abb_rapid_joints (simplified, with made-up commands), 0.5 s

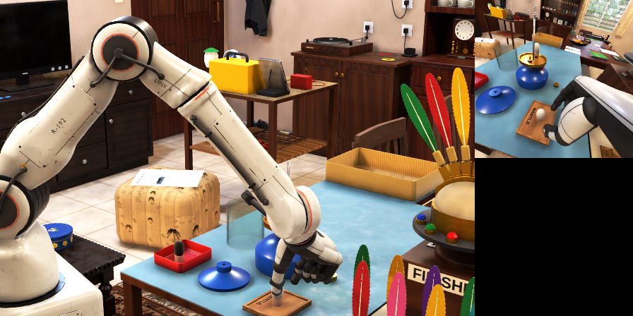R joints 39 33 108 48 55 -104, 573 -184 859, -7 37 -92, 98 18 0, 22, tips 21 36 177, 23 97 178, 8 62 105, -14 57 94, -31 56 85. Torso joints 521. Camera -313 -1223 1549, 56 77 -29, 81 -59 0
MoveAbsJ [38.7,33.1,107.7,47.7,55.3,-103.7], v10, fine, tool0;
g_MoveTo 22.2;
Set_thumb [21.3,35.9,176.7];
Set_index [23.2,96.8,178.2];
Set_middle [7.8,61.9,105.4];
Set_ring [-14.2,56.6,94.1];
Set_little [-30.5,55.6,84.6];
Set_torso [521.0];

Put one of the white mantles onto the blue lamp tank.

MoveAbsJ [35.5,36.1,109.7,55.5,50.7,-107.8], v100, fine, tool0;
g_MoveTo 23.5;
Set_thumb [21.4,34.9,176.7];
Set_index [22.9,97.9,178.2];
Set_middle [8.4,62.2,105.7];
Set_ring [-14.2,56.6,94.2];
Set_little [-30.2,55.6,84.7];
